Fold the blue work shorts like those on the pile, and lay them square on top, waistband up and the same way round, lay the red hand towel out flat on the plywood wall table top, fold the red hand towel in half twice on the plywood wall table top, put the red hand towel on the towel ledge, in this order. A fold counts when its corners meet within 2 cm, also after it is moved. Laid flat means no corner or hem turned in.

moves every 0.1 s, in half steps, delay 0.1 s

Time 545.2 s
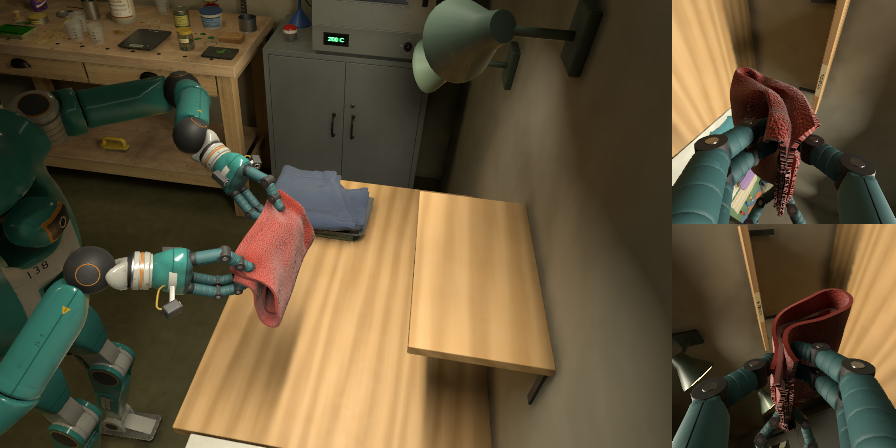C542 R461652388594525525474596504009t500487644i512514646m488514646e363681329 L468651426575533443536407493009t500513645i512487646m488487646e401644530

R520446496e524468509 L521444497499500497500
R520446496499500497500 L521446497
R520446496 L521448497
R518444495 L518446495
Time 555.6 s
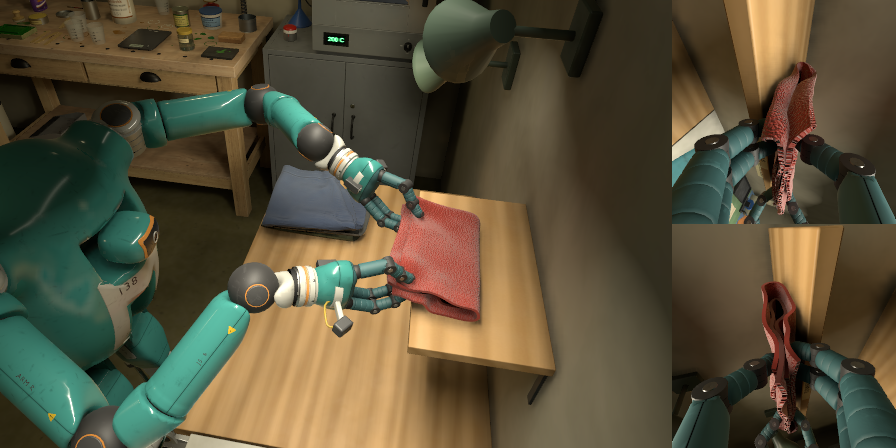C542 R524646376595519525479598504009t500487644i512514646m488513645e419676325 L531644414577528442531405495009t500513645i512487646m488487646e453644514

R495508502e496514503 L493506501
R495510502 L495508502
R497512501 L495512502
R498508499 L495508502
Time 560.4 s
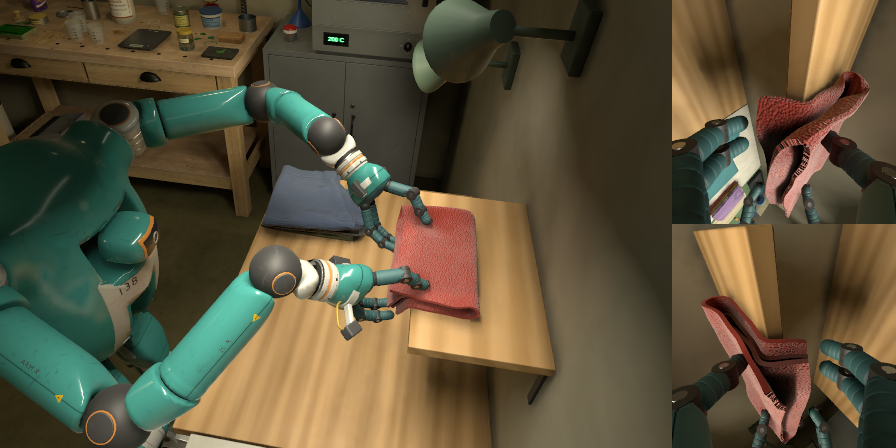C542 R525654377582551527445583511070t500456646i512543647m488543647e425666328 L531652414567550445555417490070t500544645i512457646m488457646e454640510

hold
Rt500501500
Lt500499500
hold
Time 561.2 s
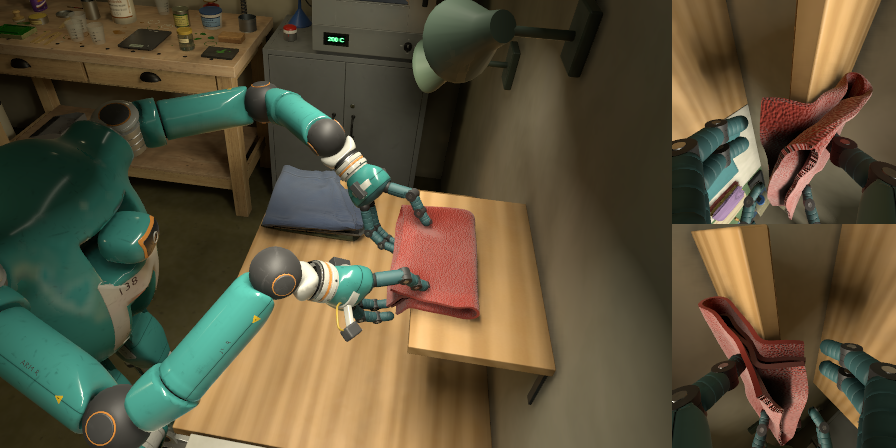C542 R525655377582551527445583511070t500455646i512543647m488543647e424666328 L530653414567550445555417490071t500545645i512457646m488457646e454640510

R500508500t500502500 L500508500
L503508499
Rt500503499 L503506499t500496501
Rt500504499
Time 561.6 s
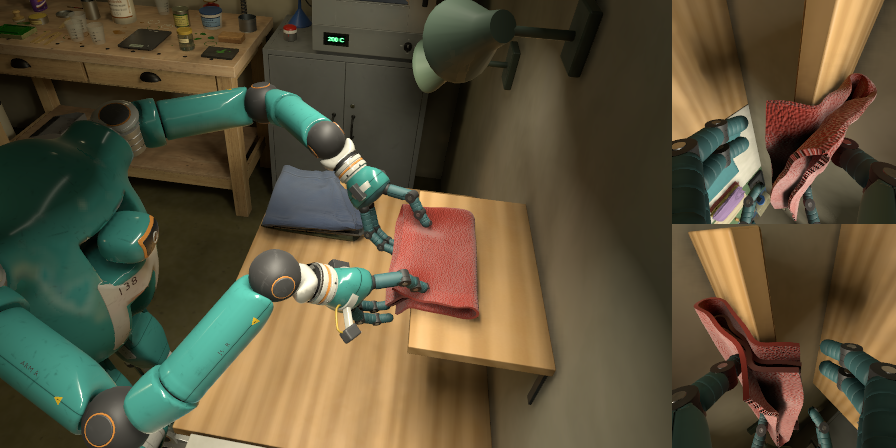C542 R525656377582550527445583510072t500454646i512543647m488543647e424667328 L530654414567550445554417490072t500546645i512457646m488457646e454641510

L502504501501500503500t500495501
Rt500505500
L503504499t500494500
Rt500506500
R501504498 L503506499
R501506498 L501510498t500494499
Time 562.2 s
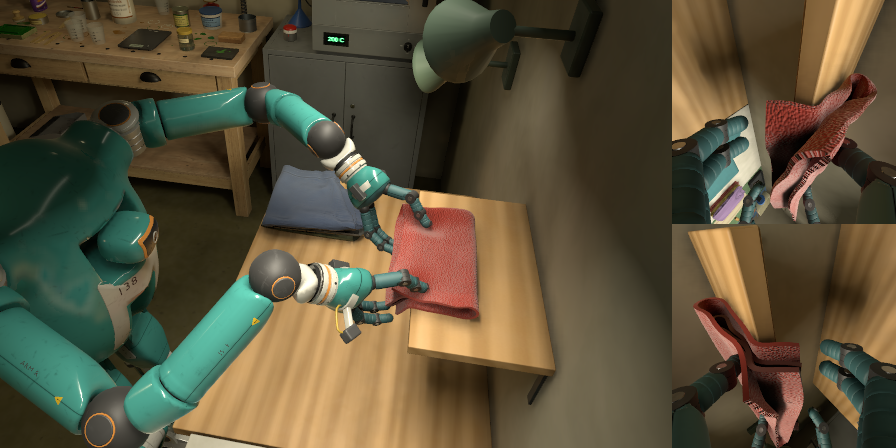C542 R525656377582551527445583510072t500454645i512543647m488543647e424667328 L530654414566550445555417490071t500546646i512457646m488457646e454641510

R501508498t500506500
Rt500507501 L503510499
Lt500492500
Rt500508500
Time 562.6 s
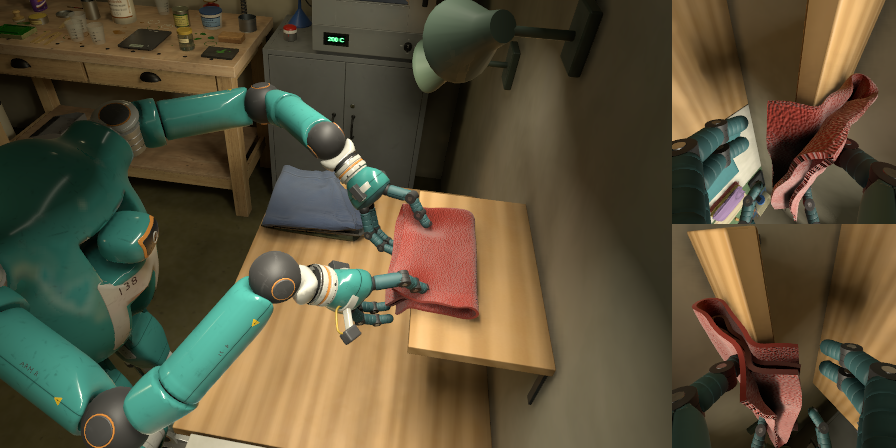C542 R525656376582550528446583510072t500454646i512543647m488543647e424668328 L530654414567550444554417490072t500546645i512457646m488457646e454641510

Rt500508500
R504504500 Lt500491500
R507504499t500509500 L505506498
R510504498 L510504498
R512506497 L512504497t500491500
R517506497 L517506497
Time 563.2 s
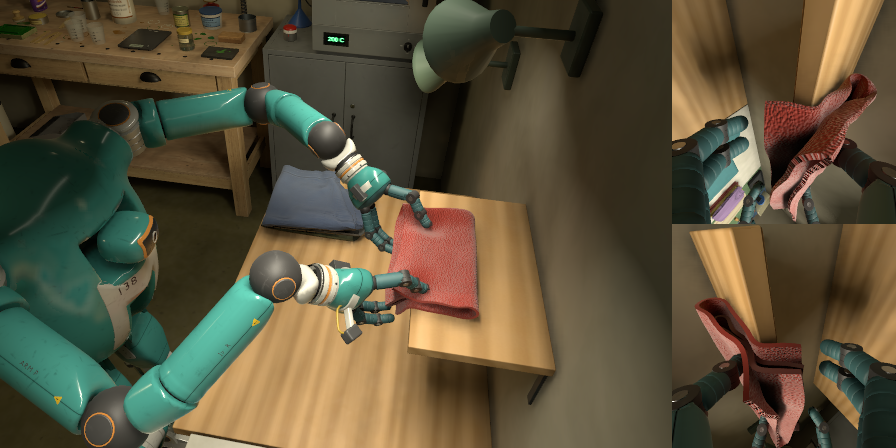C542 R526656376582550528446583510069t500457646i512543647m488543647e424667328 L531654413567550444554417490070t500544645i512457646m488457646e454641510

R520508496t500505499 L520508496
R520508494 L520510496
R522508495t500503500 L520510496t500496500
R521508497t500503500e508498515 L521510497
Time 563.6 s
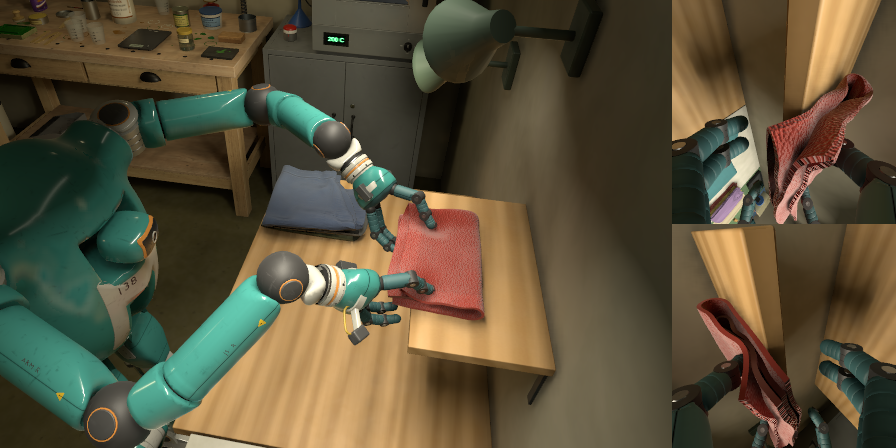C542 R528656376582550528446583510067t500458645i512543647m488543647e425666329 L534653413567550444554416490067t500541645i512457646m488457646e455641508

R520508496t500502500 L521510497t500497500
R520508496 L519510498
R520508494t500502500 L519510498501500503500t500498501
R521508497 L521510497
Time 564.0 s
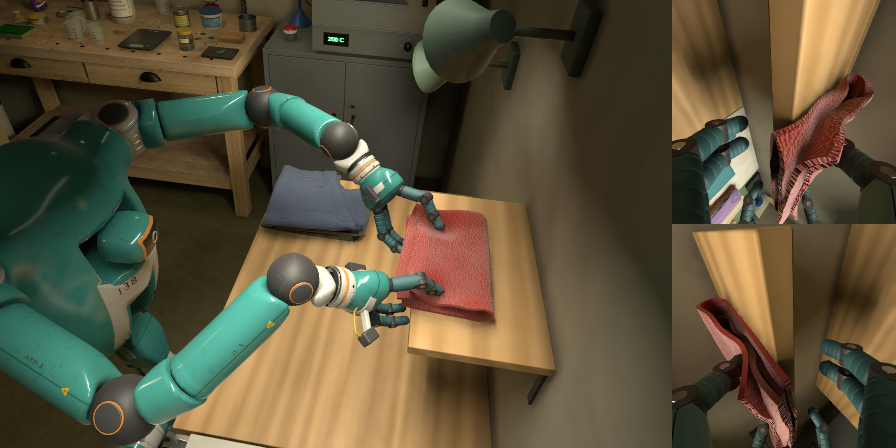C542 R532656375582550528446583510068t500457645i512543647m488543647e427665331 L537653412567550444554417490068t500542645i512457646m488457646e456641505

R521508497 L521510497
R520506496 L521508497
R520506496t500502501 L521508497t500496500
R520508496 L520508496
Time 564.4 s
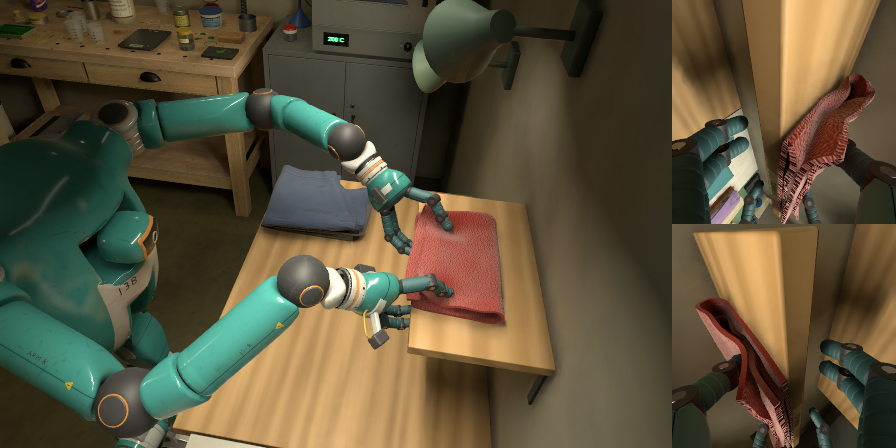C542 R535656374582550527446583510069t500457645i512543647m488543647e428663333 L541654412567550444554416490070t500544646i512457646m488457646e457641502

R519506498 L520508496
R517506497 L517508497
R514506498 L514508498
R510506498 L510510498
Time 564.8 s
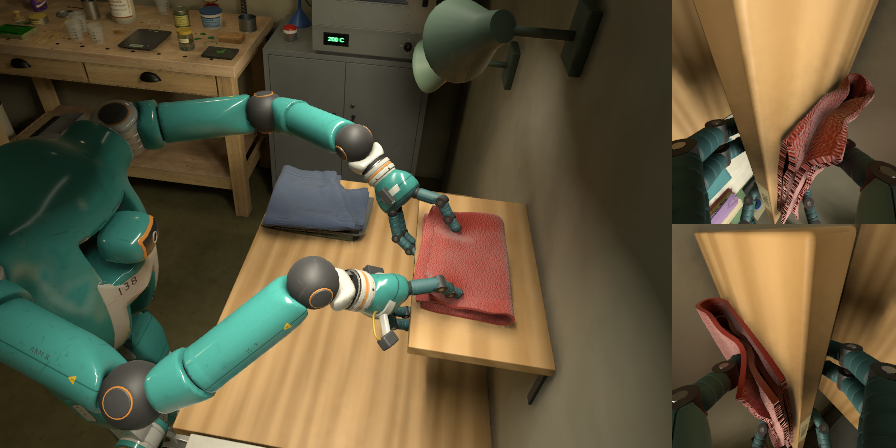C542 R539656374582550527446583510070t500456646i512543647m488543647e429662335 L544653411567550444554416490070t500544646i512457646m488457646e457641500

L507510499501500503500
hold
Lt500496499
hold
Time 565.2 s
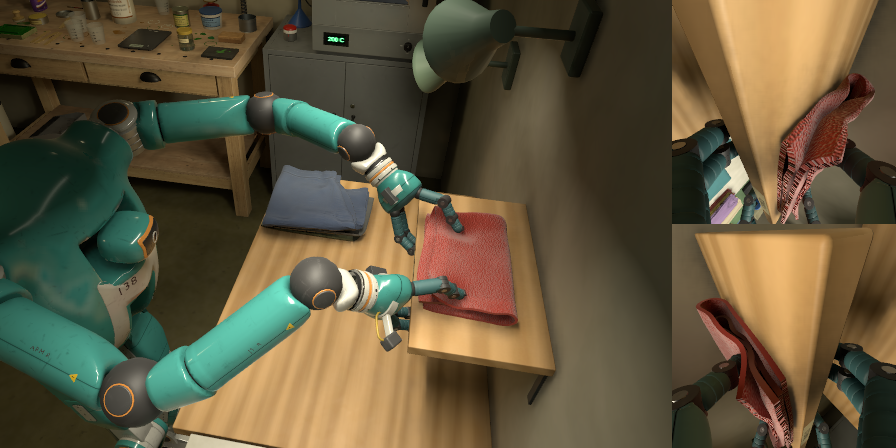C542 R539656374582550527446583510070t500456646i512543647m488543647e429661335 L545653411567550444554416490070t500544645i512457646m488457646e457641499

Rt500499500i500503500m500503500 L504508500t500500499i500496500m500496500
R504502502 L504504502503500504500t500501500
R502500501500500504500t500495500i500506500m500506500 L504500502502500505500t500504500i500494500m500494500
R501496503t500496500 L502498501t500504500
R499494502t500492500i500507500m500507500 L499496502t500507500i500493500m500494500
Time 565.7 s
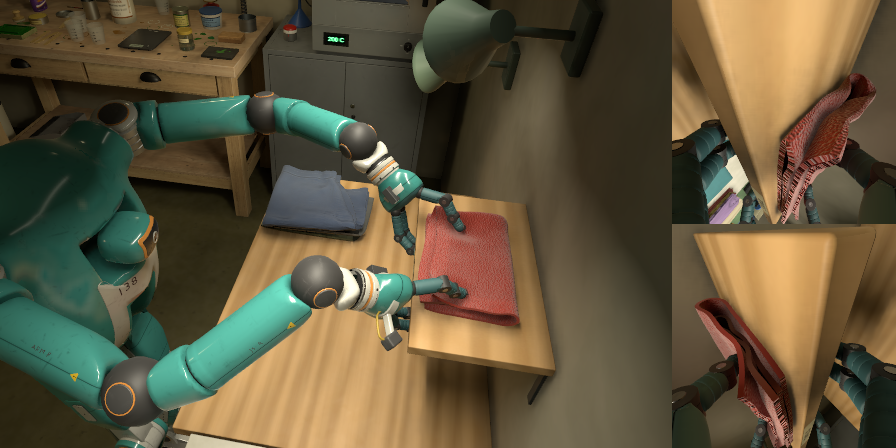C542 R539656374581551527444582510078t500452646i512547647m488547647e430661336 L545653411566551445556418489078t500548645i512453646m488453646e457641498

R497494501t500493499 L497492501t500507500i500495500m500495500
R496492500t500492499i500507500m500507500 L496492500t500508500i500494500m500494500
R495492502t500495500i500506500m500506500 L494492499t500506500i500494500m500494500
R493494501t500495500i500506500m500506500 L493494501t500504500i500495500m500495500
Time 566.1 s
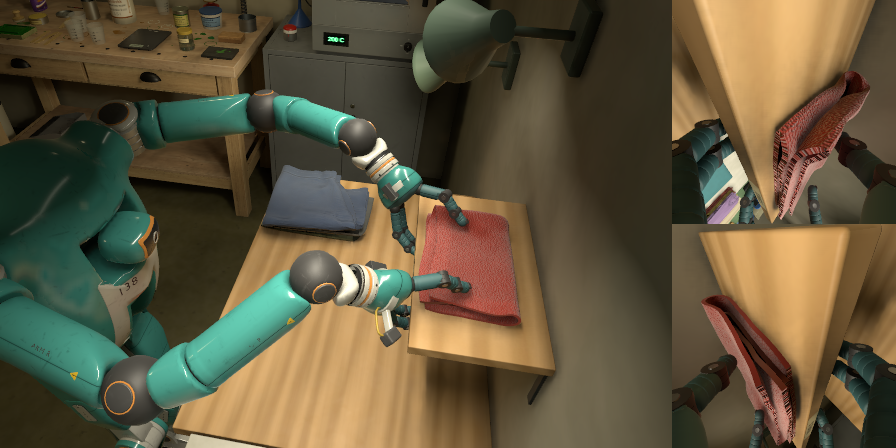C542 R539653374581551527444582510093t500443645i512554647m488554647e430659336 L544652411565552445556418489093t500556645i512446647m488446646e457640499

R493496501t500496501i500505500m500505500 L493494501t500505500i500494500m500494500
R493496501t500497500i500504500m500504500 L492494503m500495500
R491494500t500498500 L492492503
R487492500 L488492503501500503500e496486509
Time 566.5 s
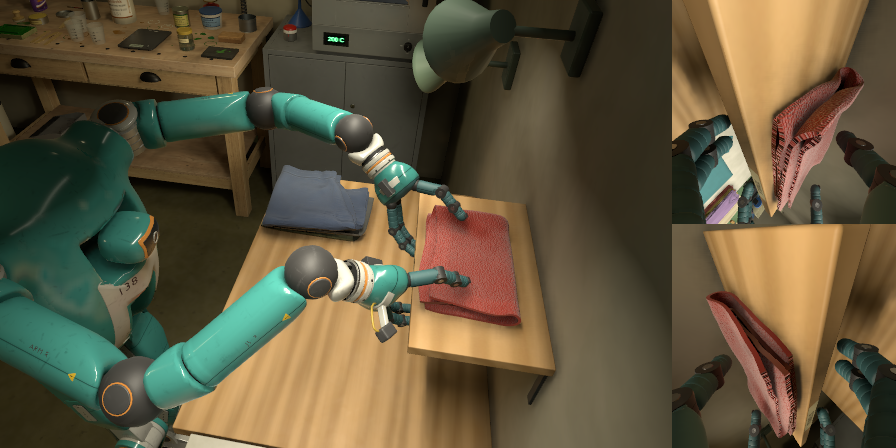C542 R537652374581552527444582510104t500439646i512560647m488560647e430659335 L542650412565552445556418489104t500561645i512440647m488440647e457639500

R479494501501500503500 L481494507
R474494503500500504500 L478494509501500503500m500501500
R472494502500500504500 L477496511500500504500
R476494500502500505500t500504500i500499500m500499500 L477494511502500505500t500499500i500501500
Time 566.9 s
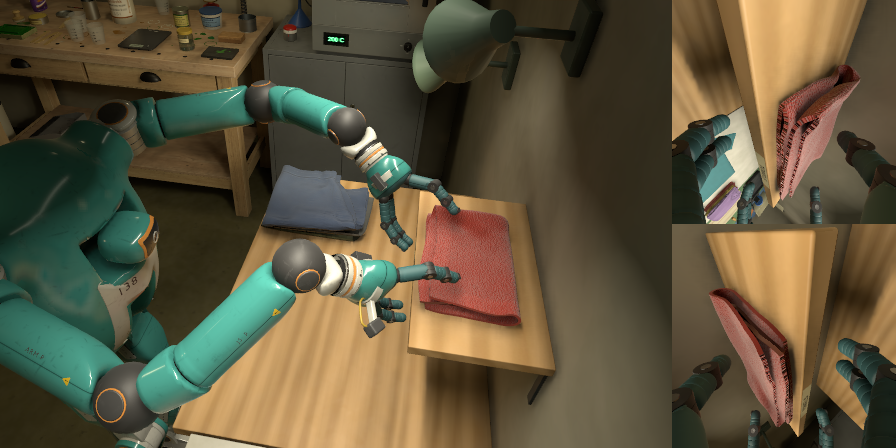C542 R531650375580553527442581511105t500438646i512560647m488560647e428659332 L537647414564553445558419489105t500562645i512440647m488440647e456636504

R479498499502500505500t500507501i500497501m500497501 L481494511502500505500m500501500
R483498499502500505500t500502500i500501500m500501500 L486494511502500505500t500497501i500502500m500502500
R486496498501498507500t500507501i500495501m500495501 L489494510501500507500t500490502i500507501m500507501
R487494498501498507500t500500499i500499499m500499499 L490492511501500507500t500495500i500505500m500505500
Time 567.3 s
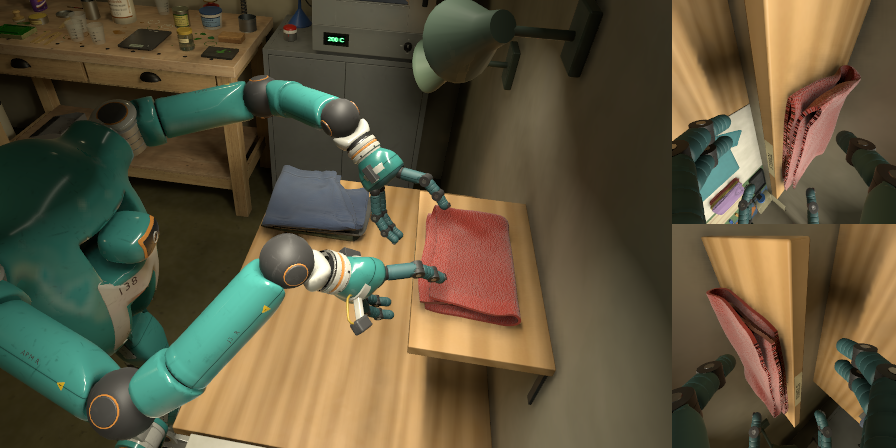C542 R527649374578556528440579512099t500443646i512559647m488559647e427659330 L534646416562556446561421488102t500560646i512441647m488441647e455635506

R490494498501500507500t500501499i500498499m500498499 L492492512501500507500i500504500m500504500
R493494497t500500499i500498499m500498499 L496496509
Rt500502500i500498500m500498500 L500498504t500496500i500505500m500505500
Rt500513501i500489501m500489501 L499502502t500500501i500500499m500500499
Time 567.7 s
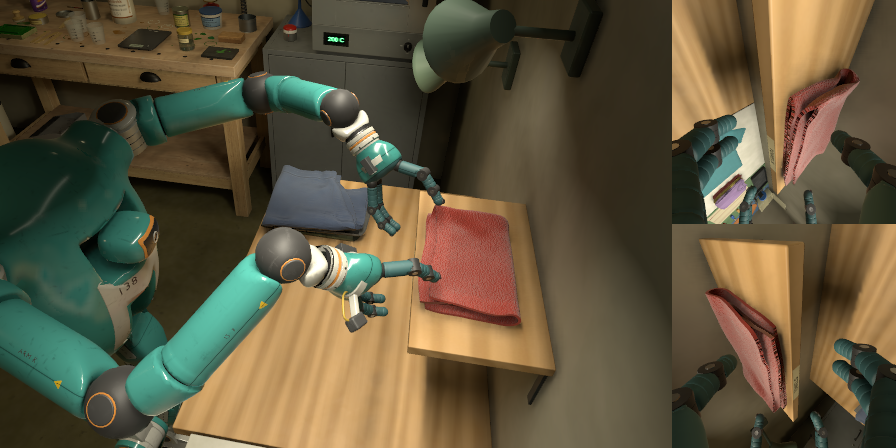C542 R525647374576558529437576512094t500445645i512556647m488556647e427657330 L533645418560559446564424488092t500555645i512446647m488446647e454633507

Rt500503500i500497500m500496500 Lt500496500i500504500m500504500
Rt500509500i500491500m500491500 Lt500502500i500498500m500498500
Rt500493499i500504499m500504499
Rt500493500
R500504500
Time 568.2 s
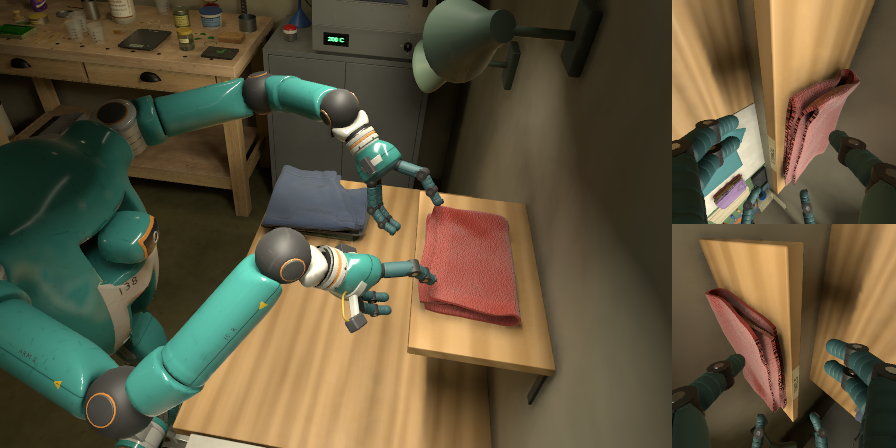C542 R525647374576559529437576512083t500450646i512550647m488550647e427657330 L533645418560559446564424488091t500555646i512447647m488447647e454633508

Lm500499500
Rm500501500
L500502500
hold
L502502501
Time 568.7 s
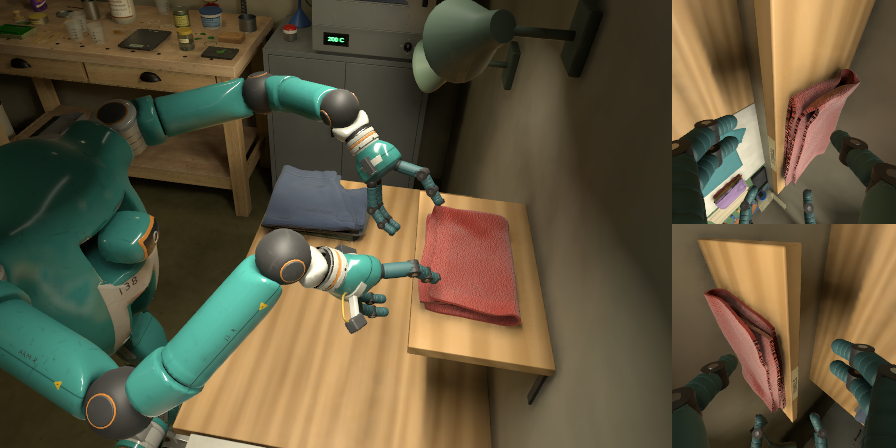C542 R525648374576559529437576512092t500445646i512554646m488554646e427657330 L533645418560559446564424488092t500555646i512447647m488446647e454633508

R500504500 L504504502
R501506498 L505506504
R500510496 L506510507
R499512493 L506512510
